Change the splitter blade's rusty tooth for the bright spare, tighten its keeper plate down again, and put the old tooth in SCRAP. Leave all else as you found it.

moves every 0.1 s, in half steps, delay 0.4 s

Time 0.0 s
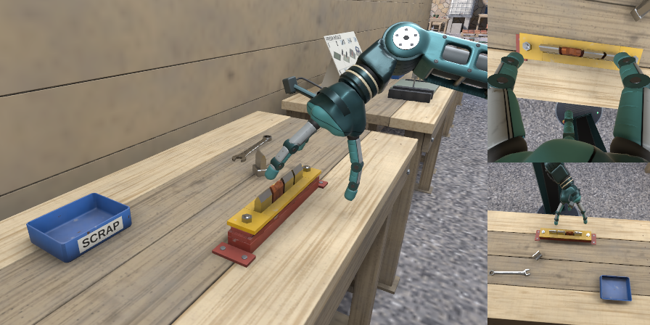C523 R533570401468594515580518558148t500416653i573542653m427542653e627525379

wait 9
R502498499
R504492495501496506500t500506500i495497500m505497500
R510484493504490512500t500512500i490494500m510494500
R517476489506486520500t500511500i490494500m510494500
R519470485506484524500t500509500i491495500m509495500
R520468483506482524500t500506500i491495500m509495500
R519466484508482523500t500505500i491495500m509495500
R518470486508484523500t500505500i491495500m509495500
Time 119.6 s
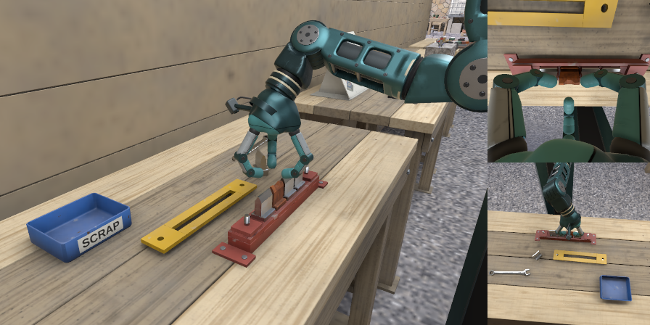C523 R519577410500600499589500546040t500471636i525514637m475514636e587524379

R500520500
R501540502503500501500
R503546501
R502542499
R500532500
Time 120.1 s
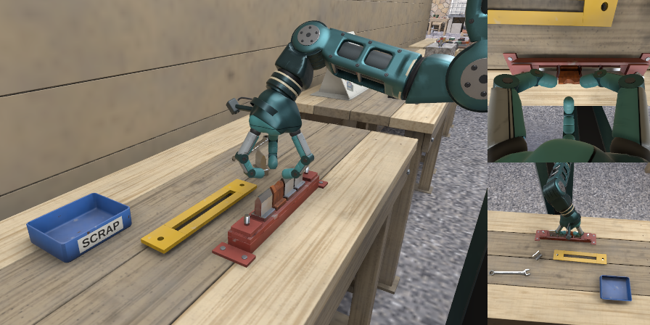C523 R519578409500600499589500546039t500472636i524514636m476514636e587524379

R500522500
R500512500
hold
hold
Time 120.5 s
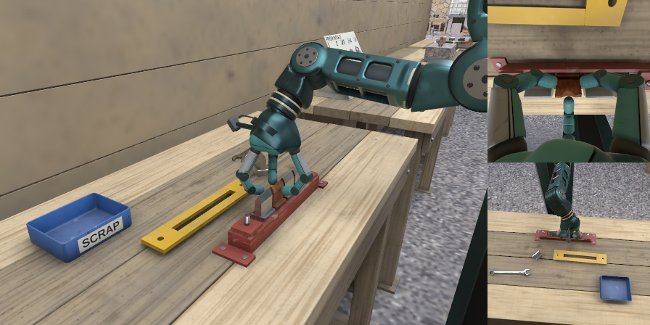C523 R519587410500600500589500546039t500472636i524514636m476514636e588524378

Rt500503500i498499500m502499500
Rt500508500i493496500m507496500
Rt500512500i490494500m510494500
Rt500510500i489494500m510494500
Rt500508500i495497500m502499500
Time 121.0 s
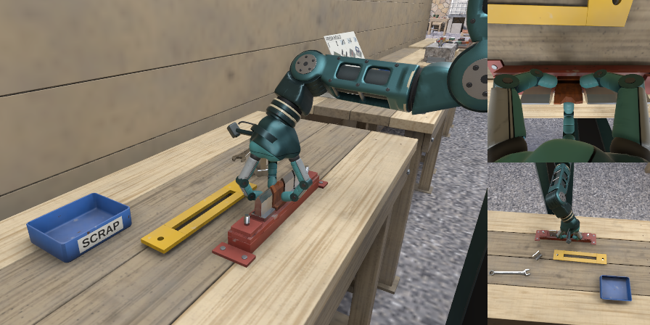C523 R519589410500600501589500546039t500472636i524514636m476514636e588524379

Rt500497500m501499499
Rt500498498i496498496m506497496
Rt500501496i493496494m510494493
Rt500506496i490494492m512493492
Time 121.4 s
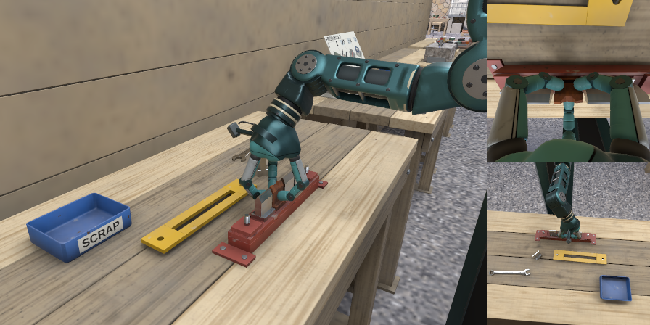C523 R519589410500600501589500546019t500483637i515509637m484509637e588524379

hold
hold
Rt500503498
hold
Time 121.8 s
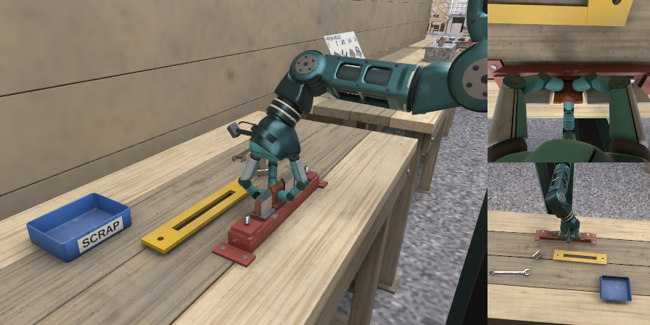C523 R519589410500600501589500546018t500482635i514508636m484509636e588524379

hold
R500496500
R500492500
R500488500
R500482500
R500470500
R499456498
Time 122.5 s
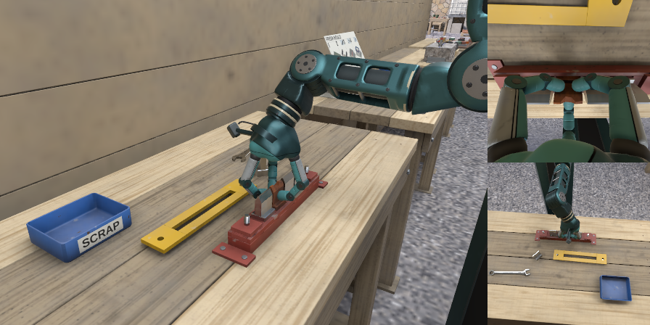C523 R519589410500600501589500546017t500484634i513507636m484509637e588524379

R495438498501498502500
R487430500503490505500
R458444502509470518500
R430464500515452528500
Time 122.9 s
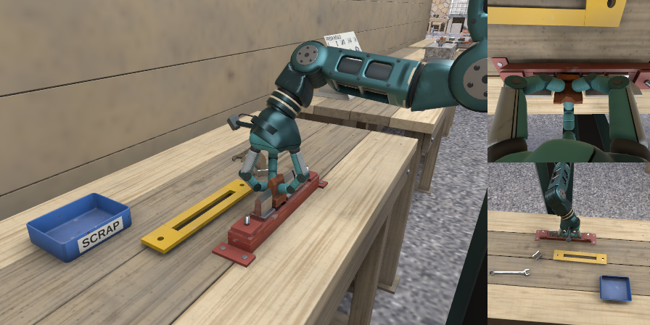C523 R519584410500600501589500546017t500484634i513507636m484509637e588524378

R416478499521438532500
R416484499525432530500
R419486497525430527500i492496494
R427488498528430524500
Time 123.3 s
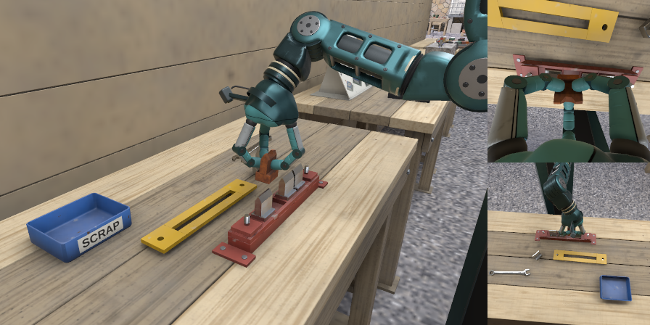C523 R513572410490599505581505559017t500484634i513507636m484510637e587524379

R432488495532428519500
R436488495536430517500
R438488494539430514500
R443488494541432510500
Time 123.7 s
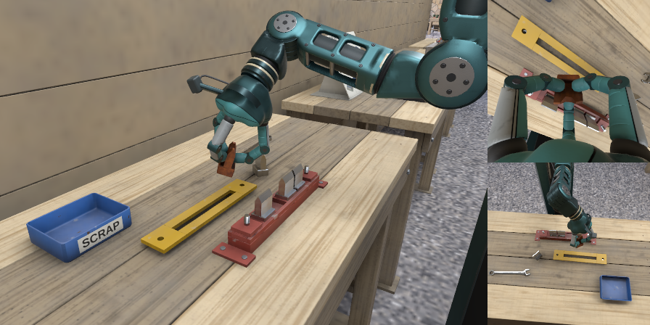C523 R494569409466593511542504591017t500484634i513507636m484510637e579525385

R444486493541432506500
R446488492544432502500
R448488491544432498500
R451488492544434493500
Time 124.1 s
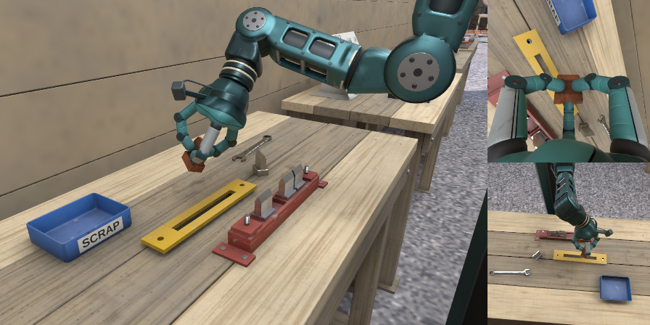C523 R480567408449585513492480598017t500484634i513507636m484510637e569524390

R452486491544434493500
R457488491546434492500
R459488490545434490500
R460488489545434490500
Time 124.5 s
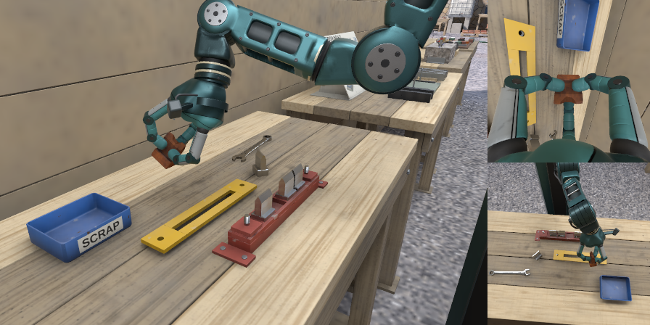C523 R468565407442581512448452571017t500484634i513507636m484510637e557521392

R463488490546434492500
R466488491546434494500
R468488490546434494500
R469488489546434494500
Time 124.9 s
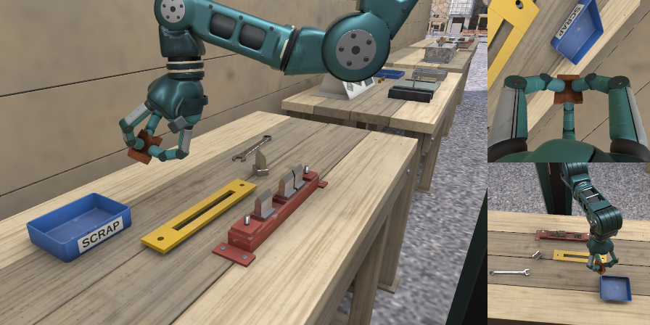C523 R459562405442581510422441520017t500484634i513507636m484510637e544517391

R471488488546434494500
R471488488546436494500
R472488490545434490500
R475486491544434489500
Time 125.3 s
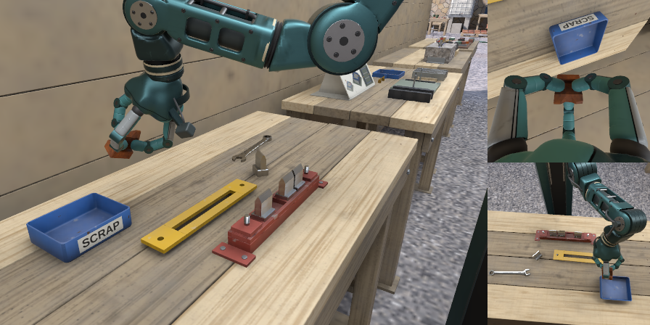C523 R451560402441581508423448462017t500484634i513507636m484510637e537514388

R477486490540434486500
R478488489538434482500
R478486489536432479500
R480486488535432477500
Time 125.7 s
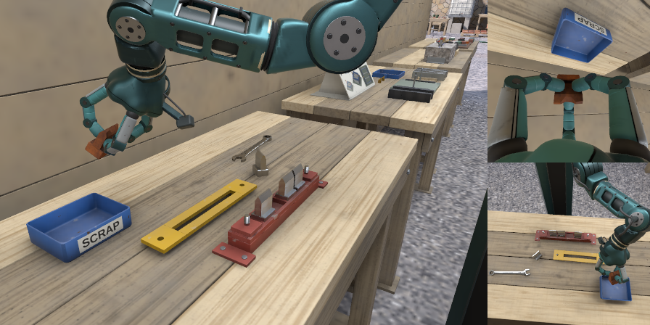C523 R445558400443582507452473417017t500484634i513507636m484510637e535513384

R480486488532432474500
R480486488528432472500
R481484490521434471500
R486486489517438471500i492496495
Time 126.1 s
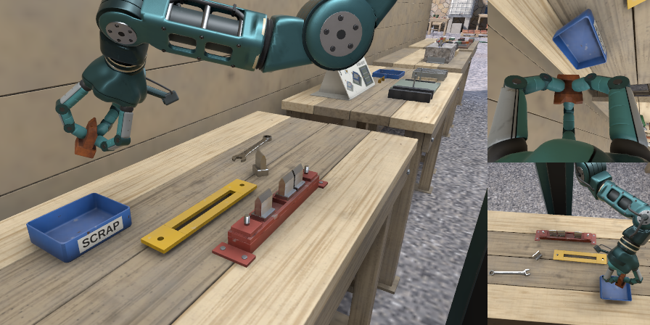C523 R440556398453588504497503400017t500484634i513507636m484510637e533511382

R486486491513444473500i492496495m512492492
R486488491509450473500i492496494m512492491
R489488492505458475500i492496494
R489488492503464476500i492497494
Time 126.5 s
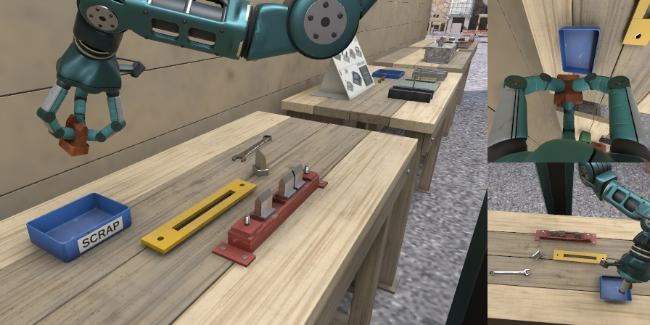C523 R437554395471596502547516413017t500484634i513507636m484510637e528508382

R492490493501470479500i492497494
R493492495501476484500i492497494
R498494496500486491500i492497495
Ri492497495
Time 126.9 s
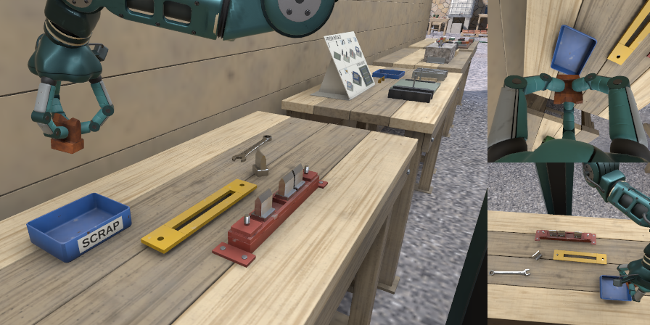C523 R434552393490599501576508436017t500484634i513507636m484510637e521501383

R503498501i492497495
Ri492497494
Ri492497494m512492491
Ri492497494m512492491
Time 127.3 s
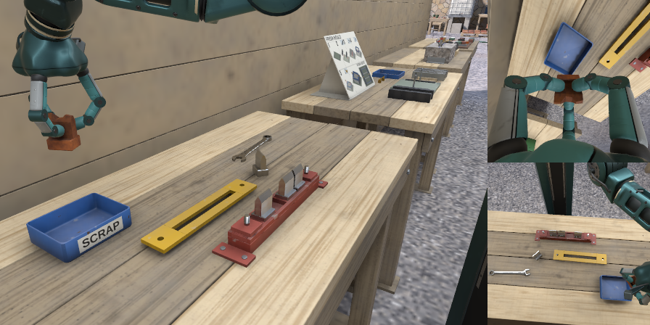C523 R433551392500600500585500448017t500484634i513507636m484510637e515495383

R500500500i492497495m512492491
R500510500i492497495m512492491e497512499
R500526500i492497495m512492491e497528499
R502540499i492497494m512492491e500540500
R500550500i492497494m512492491e500540500
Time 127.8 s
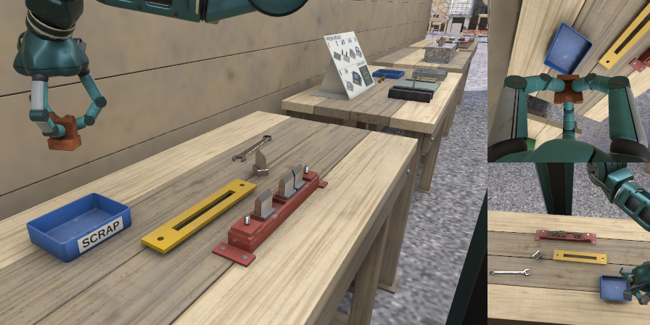C523 R433551392500600500585500447017t500484634i513507636m484510637e515495384

R500548500i492497494m512492491e500540500
R500540500i492497495m512492491e500540500
R500534500i492497495m512492491e500540500
R502534499i492497495m512492491e500540500
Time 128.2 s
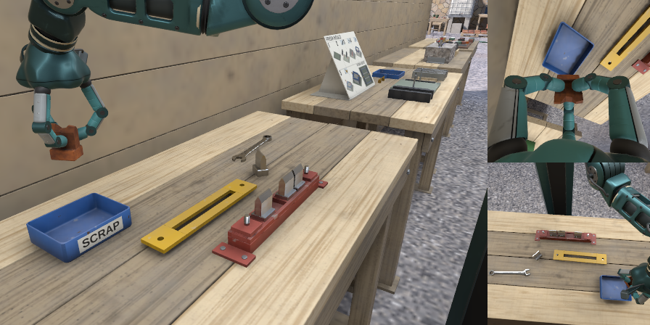C523 R433556392500600500585500447017t500484634i513507636m484510637e515500384

R502534499i492497494m512492491e500540500
R500538500i492497494m512492491e500540500
R500540500i492497495m512492491e498540501
R501536502i492497495m512492491e500540500
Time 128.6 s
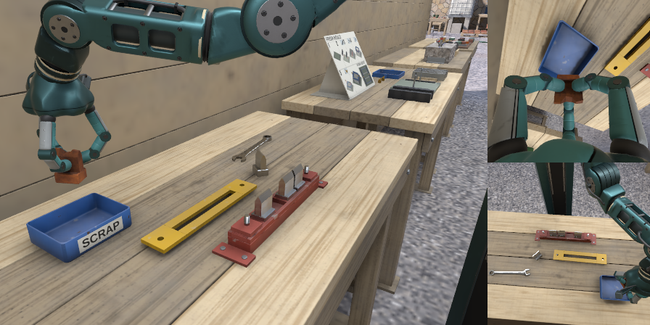C523 R433566392500600500585500447017t500484634i513507636m484510637e515509384

R500530500i492497495m512492491e500540500
R502520499i492497495m512492491e500536500
Ri492497494m512492491e500520500
R500498500i492497494m512492491
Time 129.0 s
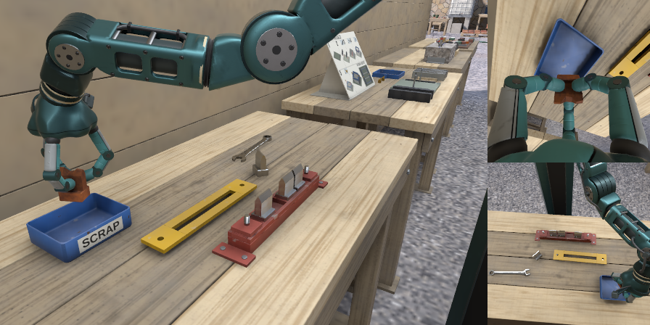C523 R433575392500600500585500447017t500484634i513507636m484510637e515517384

Ri492497495m512492491
Ri492497495m512492491
Ri492497495m512492491
Ri492497494m512492490
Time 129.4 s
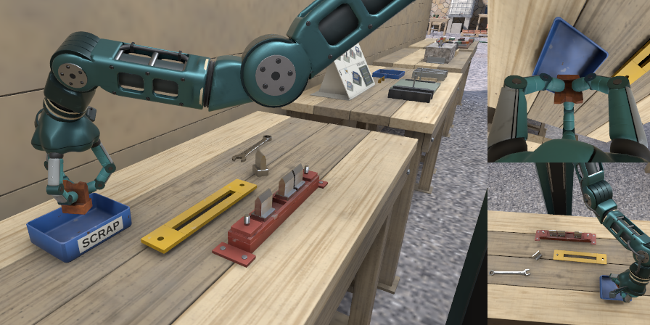C523 R433580392500600500585500447017t500484634i513507636m484510637e515524384

Ri492497494m512492490
Ri492497494m512492490
Ri492497495m512492491
Ri492497495m512492491
Ri492497495m512492491
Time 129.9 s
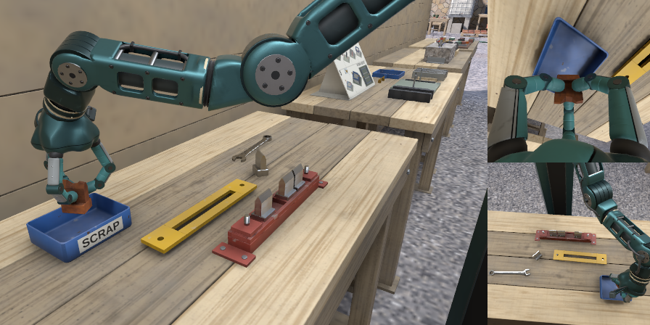C523 R433580392500600500585500447017t500484634i513507636m484510637e515524384

Ri492497495m512492491
R501502502i492497494m512492491
R504518503500502500500i492497494m512492491
R504532503499504498500i492497495m512492491
R504540503i492497495m512492491
R501538502i492497495m512492491
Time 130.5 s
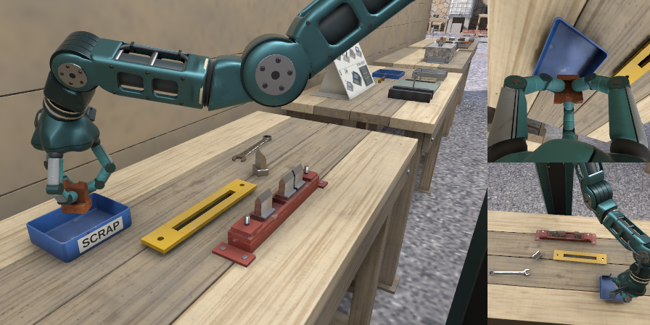C523 R433580392500600500585500447017t500484634i513507636m484510637e515524384

R501536502i492497494m512492490
R500528500i492497494m512492490
R500518500i492497494m512492490
R500512500t500502499i495498497m508494495
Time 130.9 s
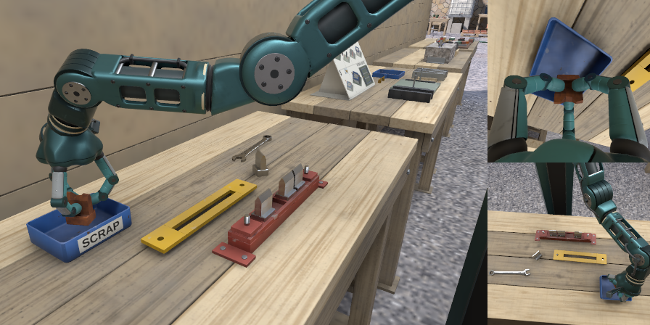C523 R434587393501600500584499446017t500484634i513507636m484510637e514524384

R500506500t500501500i499500499m502499499
Rt500499500i501500500m499500500
Rt500498500i502501500m499501500
Rt500497500i502501500m499501500
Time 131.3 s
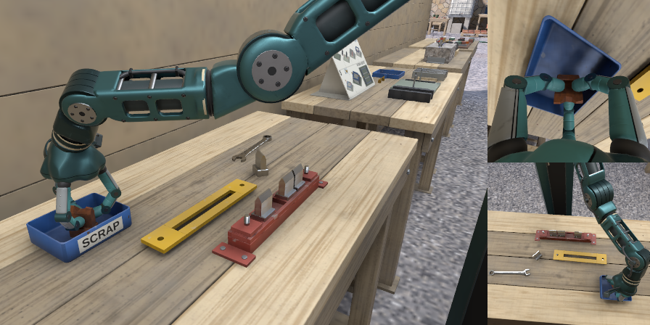C523 R434593393500600500584500446017t500484634i513507636m483510637e514523384

Rt500497500i503501500m498501499
Rt500493500i508504500m495503499
Rt500494501
Rm498501500
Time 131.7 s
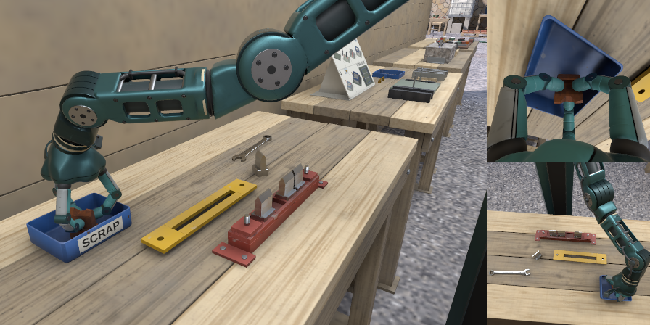C523 R434593393500600500584500446020t500482635i514508636m482511637e513523384

Rt500498501
Rt500499501
hold
hold
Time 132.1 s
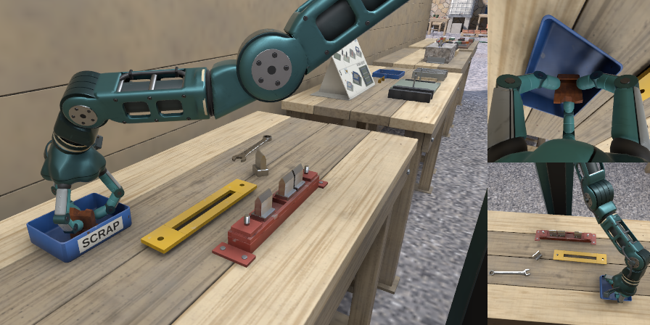C523 R434593393500600500584500446033t500476635i520512636m478513636e513523384

R500480500t500498500i503502500m498501500
R503460501501502502500
R512452510501504511500t500498500i502501500m498501500
R525456518502506521500
R541468531503510532500
R555480541503514546500
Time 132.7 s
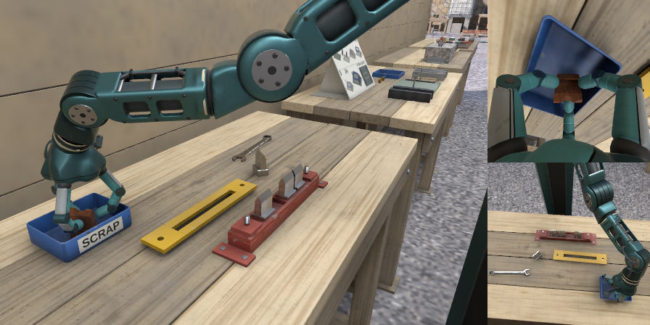C523 R434592393500600500584500446035t500474636i522513636m478513637e514523384

R566490549503518555500
R580492560504526561500
R590492568503532562500
R597494574502536555500
